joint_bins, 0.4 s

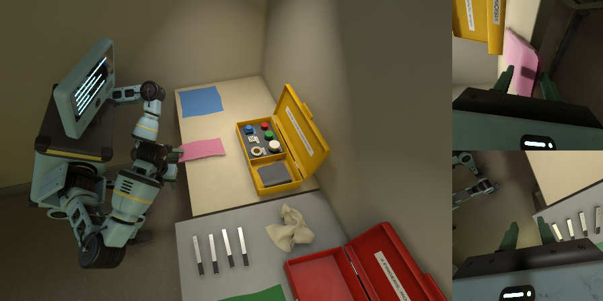R joints 152 64 -85 114 115 -111 -19, 420 -321 1002, -1 1 -100, 96 -27 -1, 40. L joints 137 -9 -123 121 35 -105 50, 468 -30 796, 93 2 -38, -38 -1 -93, 55. Torso joints 271. Base. Camera 559 -802 1793, 12 59 -80, 97 -23 -3

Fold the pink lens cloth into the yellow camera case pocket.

128 128 128 128 128 128 128 92 134 130 130 126 132 135 123 95 128 128 128 128
